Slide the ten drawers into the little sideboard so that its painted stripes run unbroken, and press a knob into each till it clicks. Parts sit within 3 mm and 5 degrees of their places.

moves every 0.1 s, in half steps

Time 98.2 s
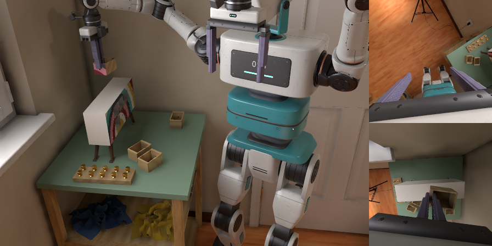C530 R404632594501600500529500596009e470580628 L526592467500600500417500556128e599541468

R541520381502432496500e473510482
R543522380502434496500e468502472
R543522382504438496500e461504467
R544522386504440494500e459498457
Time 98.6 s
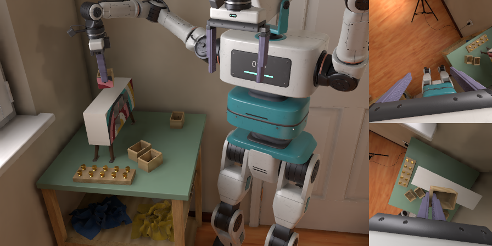C530 R414637569503600505481495598009e463581622 L526592467500600500417500556128e599541468

R538522397502444494500e458500453
R535520405500450494500e458510453
R536520411500450494500e462502451
R544530413499440492500e470488446
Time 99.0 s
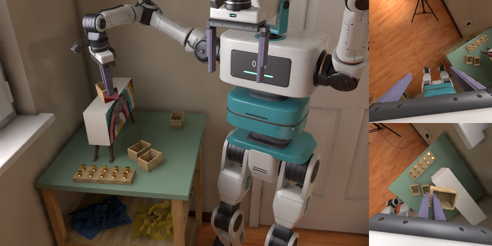C530 R422641549505599509444495583009e454581611 L526592467500600500417500556128e599541468

R554544416497430492500
R566560437493422492500
R575574458489416493500
R582586476488412495500
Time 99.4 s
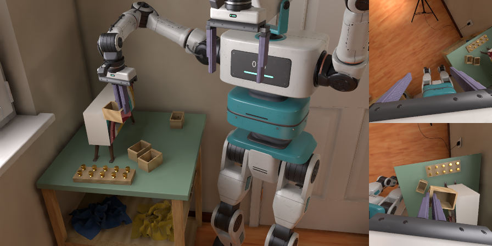C530 R437656537504600508407501536009e450581604 L526592467500600500417500556128e599541468

R587592486490410495500
R587594490492410497500
R585594490492410497500
R585592490492410499500
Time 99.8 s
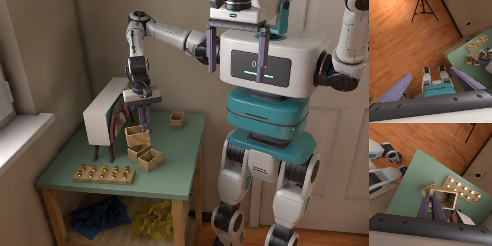C530 R456676535502600504405503468009e447590605 L526592467500600500417500556128e599541468

R581588490492414499500
R570582491492426499500
R554572492494444500500
R534558494496464500500
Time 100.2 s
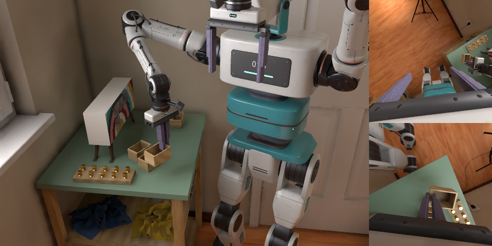C530 R471694533500600501434501425009e443587592 L526592467500600500417500556128e599541468

R518546495498482498500
R506540498
R500538500498500500500
R498536500
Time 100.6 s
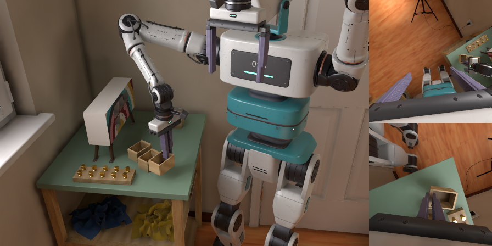C530 R472703533501600500437500422009e441588584 L526593467500600500417500556128e599541468

R498534500
R500532498
R500528500e496504470
R500520500e498496472
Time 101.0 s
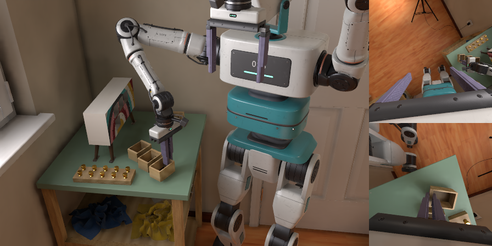C530 R472709533501600500437500422009e439591578 L526592467500600500417500556128e599541468

R500512500500500500517e500496478
hold
hold
hold
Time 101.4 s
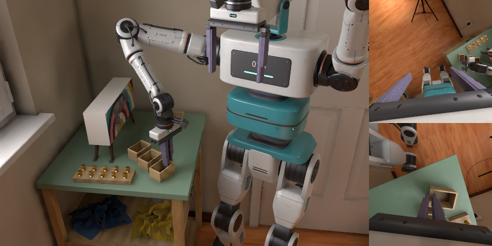C530 R472710533501600500437500422015e439590575 L526592467500600500417500556128e599541468

hold
hold
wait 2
R498478500
R498458500
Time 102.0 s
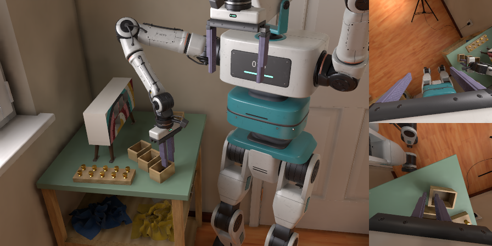C530 R472708533501600500437500422026e440589577 L526593467500600500417500556128e599541468

R500450500
R500452502
R502472502
R500492500
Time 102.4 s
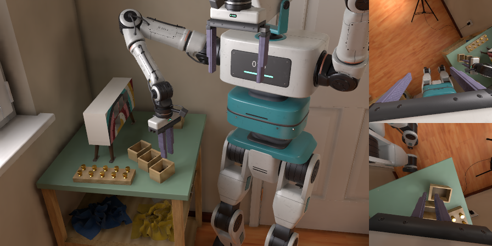C530 R472699533501600499437500422026e442584583 L526592467500600500417500556128e599541468

R500500500
hold
hold
hold
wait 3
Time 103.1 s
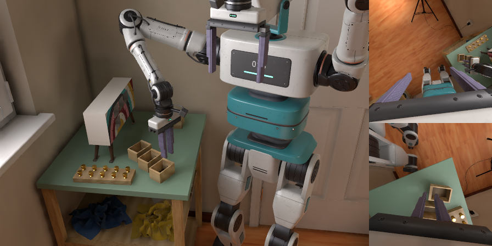C530 R472699533501600500437500422026e442584583 L526593467500600500417500556128e599541468

B500500504
B500500513
B500500527
R502500498 L502500498 B500500541
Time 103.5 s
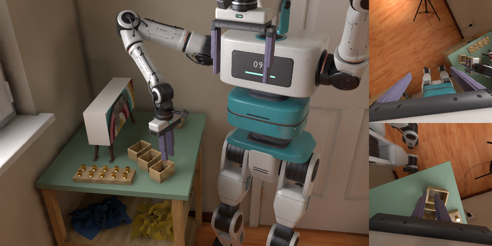C530 R473699529501600500440500420026e441584578 L529592465500600500415500552128e603541470

B500500553
B500500562
R500500498 L502500500 B500500569
B500500572
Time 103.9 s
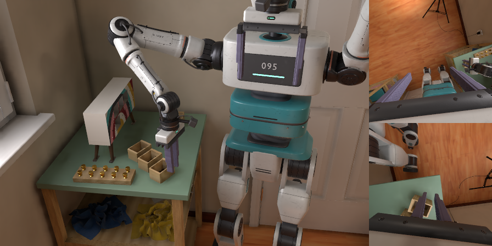C530 R478699511501600500456500410026e438584552 L545593459500600500407500536128e617541476

B500500572
B500500569
B500500564
B500500556
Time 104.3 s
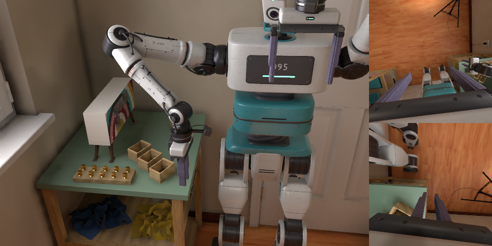C530 R489699490501600500478500402026e440584524 L567592455500600500401500513128e631541487

B500500545
L498500500 B500500532
B500500517
R498500502 B502500505
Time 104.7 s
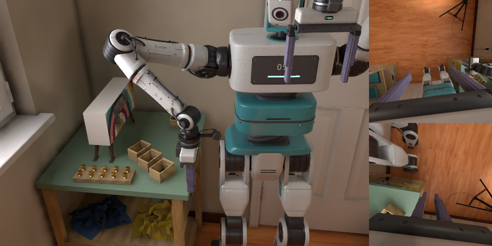C530 R494699483500600500486500401026e443584510 L574592455500600500400500505128e637541494

L498500500 B510500500
B522500499
B534500500
B545500500
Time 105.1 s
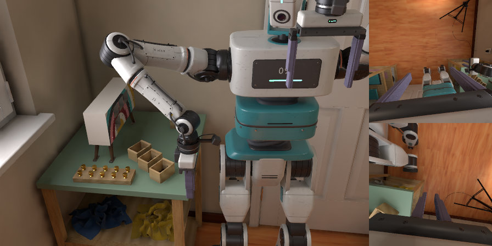C530 R494699473501600500486500401026e442584503 L573592444500600500400500505128e636541485

B553500500
B559500500
B563500500
B564500500
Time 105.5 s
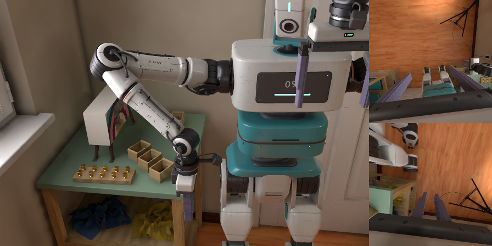C530 R492699446501600500486500401026e441584477 L572592417500600500400500505128e635541460

B562500500
B558500500
B552500500
B544500500
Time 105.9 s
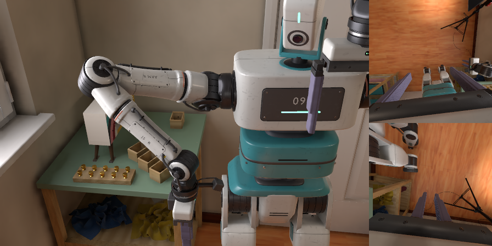C530 R491699421501600500486501401026e440584451 L571593392500600500400500505128e633541434

B535500500
B523500500
B511500500
B502500497
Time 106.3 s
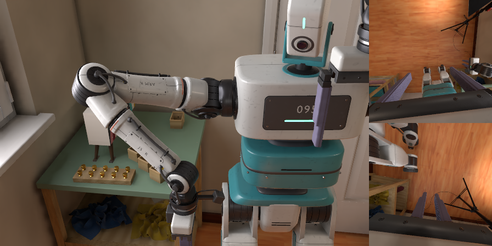C530 R490699413501600501486501401026e439584440 L570593384500600500400500505128e633541423

B499500492
B499500485
B500500477
B501500469
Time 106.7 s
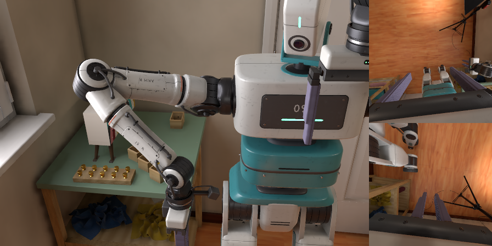C530 R487699418501600500481500402026e437584446 L565593384500600500401500511128e630541421

L498500500 B501500463
B501500457
R498500502 B500500450
L498500502 B500500444
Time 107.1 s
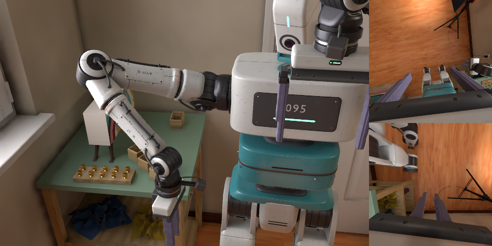C530 R479699430501600500467500406026e434584464 L552593386500600500403500524128e622541413

B500500439
B500500434
B500500430
L500500500 B500500427
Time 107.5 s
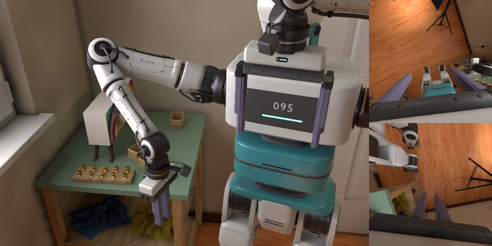C530 R471699449501600500448500414026e434584491 L533593391500600500410500544128e608541403

B500500424
B500500421
B500500418
B500500417
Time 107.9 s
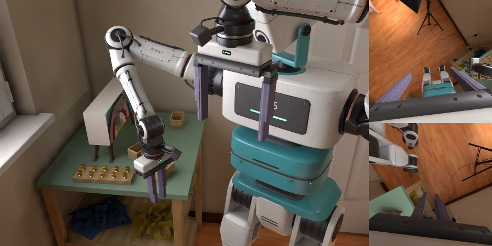C530 R467699473501600500429500429026e441584523 L513593402500600500424500564128e589541396

B500500417
B500500418
B500500418
B500500420
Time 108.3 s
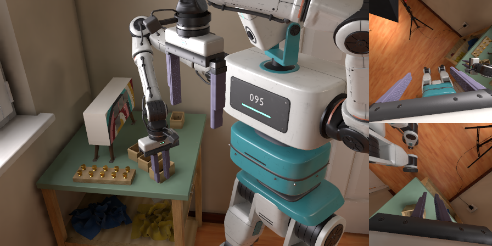C530 R469699499501600499414500450026e457584553 L496593418500600500442500582128e568541393

B500500422
B500500425
B500500428
B500500432
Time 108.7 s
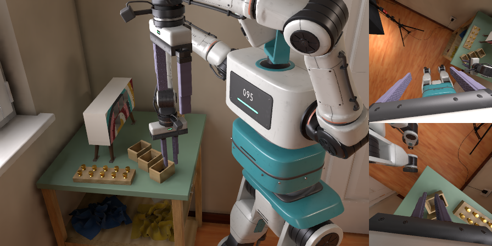C530 R477699521500600499405500470026e477584577 L485593436500600500462500592128e548541396

B500500437
B500500442
B500500447
B500500453
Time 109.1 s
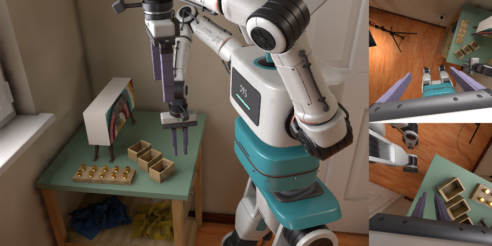C530 R486699536500600499401500487026e497584592 L479593451500600500479500598128e534541401

B500500460
L500500498 B500500467
R500500498 B500500474
B500500481
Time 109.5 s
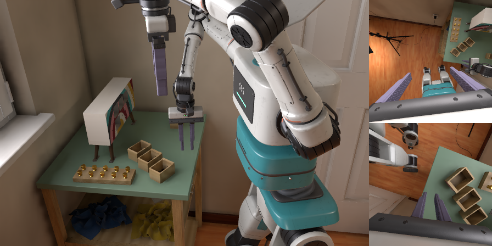C530 R491699543500600499400500496026e509584598 L477593459500600500487500599128e526541404

B500500488
R498500500 L500500498
hold
hold
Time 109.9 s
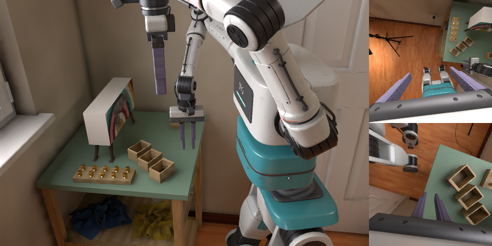C530 R492699544500600499400500498026e511584599 L476593461500600500489500599128e525541405

hold
hold
R480500501494512500539
R454500505486528501500
R419502510476548504500
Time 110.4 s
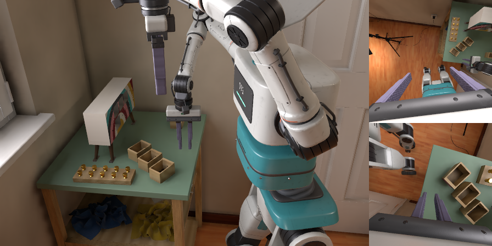C530 R487699545500600494400500508026e514585601 L476593461500600500489500599128e525541405

R389504514469566508500
R381506515469570512500
R391510516473562514500
R425512512483544513500
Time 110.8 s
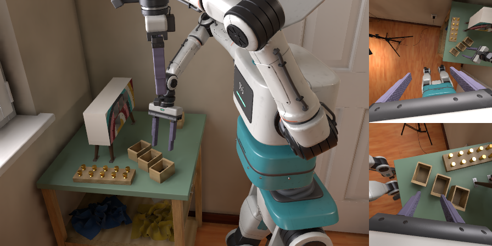C530 R463701548485596476416501554065e519593606 L476593461500600500489500599128e525541405

R458512507491524509500
R482508501496510504500
hold
R500500500500500502500
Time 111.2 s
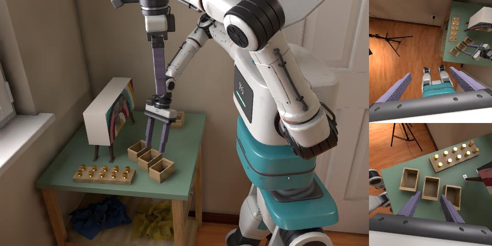C530 R458702548479594474422500563065e518594606 L476593461500600500489500599128e525541405

hold
R500500500
R500502500
R500510500
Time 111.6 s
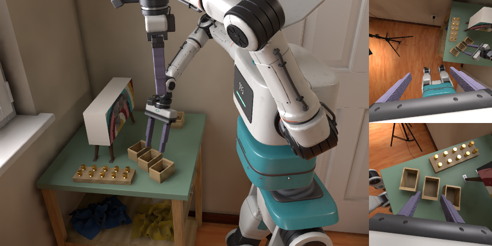C530 R458703549478594474422500563065e518594606 L476593461500600500489500599128e525541405

R500520500
R500534498
R500542500e465500483
R500538500e464496481
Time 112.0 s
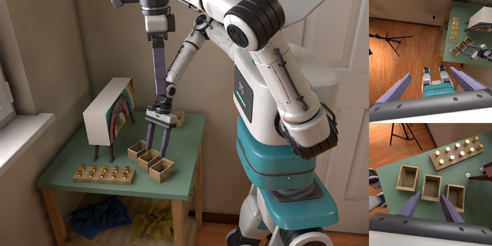C530 R458709548478594474422500563065e513594603 L476592461500600500489500599128e525541405

R500526500500500500460e473494482
R502512500500500500460
R500502500500500500460
R500500500
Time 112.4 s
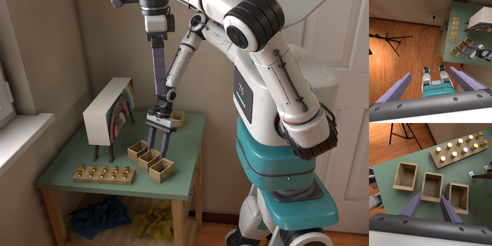C530 R458713548478594474422500563058e509594601 L476592461500600500489500599128e525541405

R500500500500500500490
R500500500500500500490
R500498500500500500490
R500488500
R498474500
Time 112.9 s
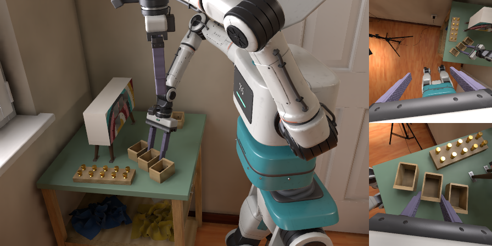C530 R458712548478594474422500563057e510593601 L476593461500600500489500599128e525541405

R496450504500508500500
R493430513500522500500
R486414525500540500500
R477404538500558498500
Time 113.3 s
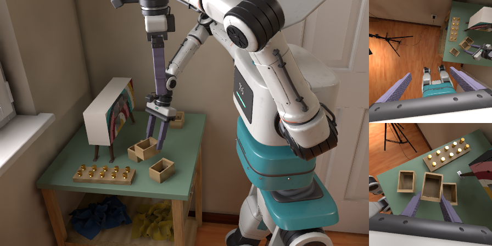C530 R456697551474594477434500575057e520590606 L476593461500600500489500599128e525541405

R470402550500574498500
R463406563502582500500
R457422569502580500500
R453442572500574500500
